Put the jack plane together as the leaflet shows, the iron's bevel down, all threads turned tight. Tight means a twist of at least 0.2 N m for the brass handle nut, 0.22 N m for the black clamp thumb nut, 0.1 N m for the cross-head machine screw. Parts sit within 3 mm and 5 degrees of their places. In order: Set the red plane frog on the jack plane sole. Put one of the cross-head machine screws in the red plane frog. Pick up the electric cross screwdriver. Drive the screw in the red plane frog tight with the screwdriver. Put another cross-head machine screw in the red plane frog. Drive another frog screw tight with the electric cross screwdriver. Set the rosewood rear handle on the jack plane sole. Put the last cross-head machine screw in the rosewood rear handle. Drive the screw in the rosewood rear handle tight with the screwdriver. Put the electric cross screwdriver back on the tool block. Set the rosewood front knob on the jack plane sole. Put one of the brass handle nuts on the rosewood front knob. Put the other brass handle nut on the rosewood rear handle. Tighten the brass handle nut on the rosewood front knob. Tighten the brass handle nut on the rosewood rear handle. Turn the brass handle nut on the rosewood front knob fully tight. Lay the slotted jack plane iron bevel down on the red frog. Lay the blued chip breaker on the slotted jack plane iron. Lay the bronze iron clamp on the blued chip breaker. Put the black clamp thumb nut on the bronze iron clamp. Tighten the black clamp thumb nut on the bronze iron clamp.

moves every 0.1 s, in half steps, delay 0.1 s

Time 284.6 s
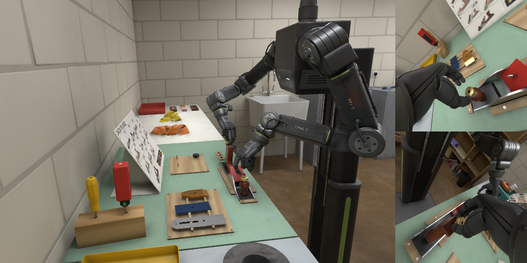C516 R533594533500600502545502411015t514524604i520549605m505555605r492536547l482535543e564539610 L540604473501600501595499532032t513483604i520439605m505438605r492466556l482467551e626566438

R501484498
R504484498
R504488498
Rt498511497i500499500m500491497
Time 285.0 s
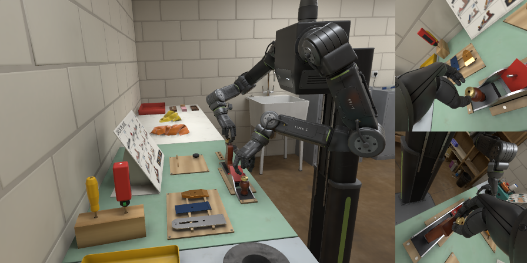C516 R533592533500600502545502411015t514524604i520549605m505555605r492536547l482535543e564539610 L540604473501600501595499532032t513483604i520439605m505438605r492466556l482467551e626566438

hold
hold
hold
hold
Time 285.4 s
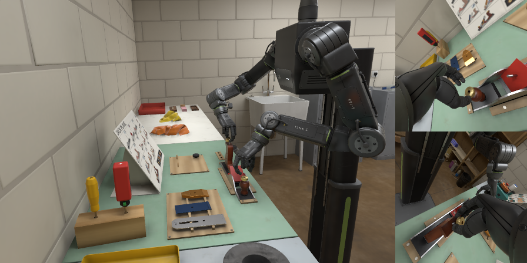C516 R533592533500600502545502411016t513524604i520549605m505556606r492536547l482535543e564538610 L540604473501600501595499532032t513483604i520439605m505438605r492466556l482467551e626566438

hold
R498492499500502500500 Lt500506500i500493500m500494500
R492490502 L501502498t500510500i500490500m500490500
R471492504500506500500 L501504498
R451500508497508501500 L501506498
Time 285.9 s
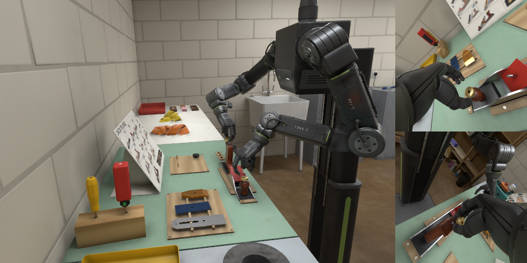C516 R532591533500600502544502410016t513524604i520549605m505556606r492536547l482535543e563538610 L540605473501600501595499532048t513491604i520430605m505430605r492466556l482467551e625566438

R433506510497510501500 L503506499499500502500
R424514511497512501500 L503508499
R423522513499514502500 L503508499
R427534515499514502500 L503508499
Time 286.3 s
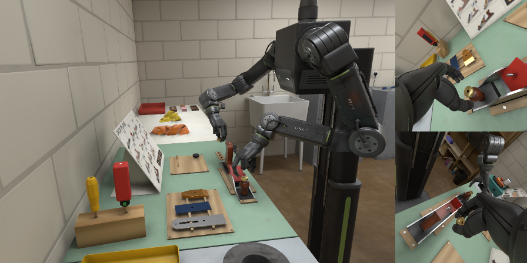C516 R520593535500600500539500408016t513524604i520549605m505556606r492536547l482535543e560539607 L540606473500600500595500532052t513493604i520429605m505428605r492466556l482467551e626566438

R428544516499516502500 L504510498
R430554517499516502500 L504514498
R431560518502518501500 L504518498
R433566520502516501500 L501524498
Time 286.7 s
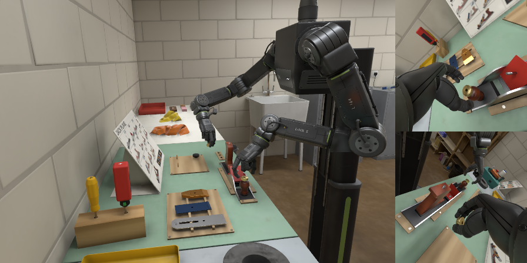C516 R509601538501600499531499405016t513524604i520549605m505556606r492536547l482535543e556542602 L540608473500600500595500532052t513493604i520429605m505428605r492466556l482467551e626566438

R437568517502516501500 L501528498
R443568516501514503500 L501530498
R455564513501512503500 L501530498
R467558509501510503500 L501528498
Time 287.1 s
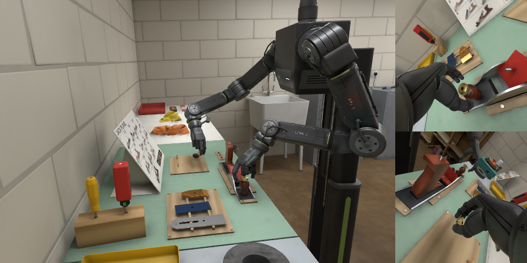C516 R499612541501600499523499403016t512524604i520549605m505556606r492536547l482535543e553546595 L540613473500600500595500532052t513493604i520429605m505428605r492466556l482467551e626566438

R482554505 L503526499
R492548502t499511497i499498499m500490496 L503522499
R498538499 L503516499
R501526498 L501510498
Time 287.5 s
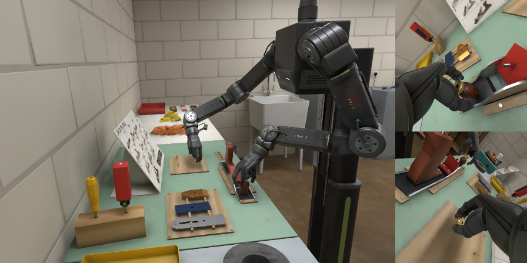C516 R496620541500600499520499402016t512524604i519549605m505556605r492536547l482535543e551548590 L540616473500600500595500532052t513493604i520429605m505428605r492466556l482467551e626566438

R503514499
hold
L503500499
hold
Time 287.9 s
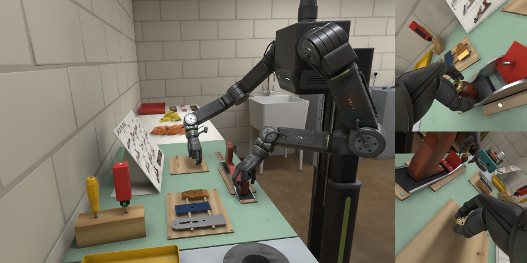C516 R496622541500600500520500402016t512524604i519549605m505556605r492536547l482535543e551549589 L540617472500600500595500532052t513493604i520429605m505428605r492466556l482467551e625566438

Ri500499500
hold
hold
R501500498 Lt500493500i500506500m500505500
R501502498
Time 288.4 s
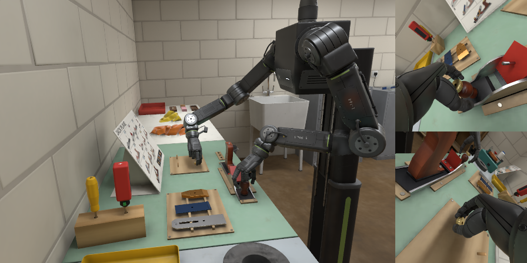C516 R496622541500600500520500402016t512524604i519549605m505556605r492536547l482535543e551549589 L540617473500600500595500532051t513493604i520429605m505428605r492466556l482467551e626566438

R501504498
R503506499 Lt500495500i500505500m500505500
R503508499 Li500504500m500505500
R503510499 Lt500497500i500504500
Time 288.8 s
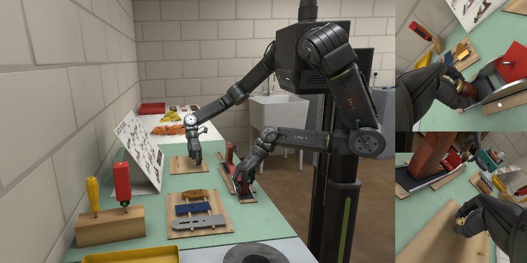C516 R496623541500600500520500402016t512524604i519549605m505556605r492536547l482535543e551549588 L540617472500600500595500532037t513485604i520436605m505435605r492466556l482467551e626566438

R501508498 Lt500497500i500504500m500504500
R501506498 Lt500497500i500499500m500504500
Lt500497500m500499500
R502502501t499508498i500499500m500492497 Lt500499500i500501500m500501500
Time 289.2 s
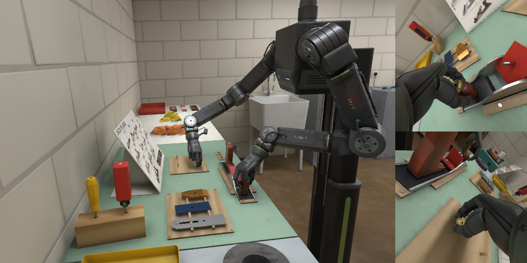C516 R496625541500600500520500402016t512524604i519549605m505556605r492536547l482535543e551550587 L540617472500600500595500532032t513483604i520438605m505438605r492466556l482467551e626566438

Rt500503499i500499500m500497499 L502500497t500494499i500504500m500503499r500500498l501500498
Rt500499500i500501500m500501500 Lt501489498i499507499m500507498
Rt500499500i500502500 L501500496t501488498i499507499m500507498r500500497
Rt500498500i500503500m500502500 L503500495t501487498i499507499m500507499l501500498
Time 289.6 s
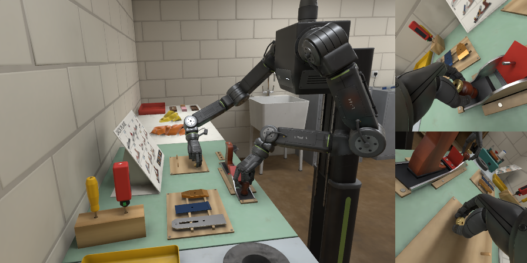C516 R496625542500600500520500402018t512522604i520549605m505557606r492536547l482535543e551550587 L540617472500600500595500532030t513482604i520439605m506439605r492466554l482467549e626566438

Rt500498500i500503500m500502500 L503500495r500500498
Rt500494500i500507500m500506500r500499501l500499501 L503500495r500500498l501500498
Rt500492500i500513500m500507500r500498503 L502500494t500488497m499507498r500500498l500500498
Rt500494500r500498505l500499503 L502500494
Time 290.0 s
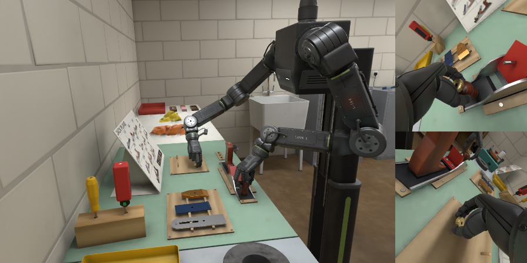C516 R496625542500600500520500402027t512519604i520555605m505561606r492535548l482535543e551550587 L540617472500600500595500532029t514481605i520439605m506439605r492466552l483467547e626566437

Li499508499r500500498l500500498
Rl501499505
Rr500500502 Lt499488497m500503499r500500498l500499498
Rl500500503
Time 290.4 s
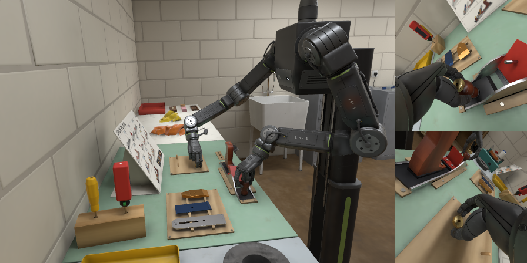C516 R496625542500600500520500402038t512514604i520565605m505565606r492534552l482533547e551550587 L540617471500600500595500532028t514481604i520439606m505442605r492467550l483467545e626566437

Rr500500502l500500502
L502500497r500499499l500499499
Rr500500502
hold
hold
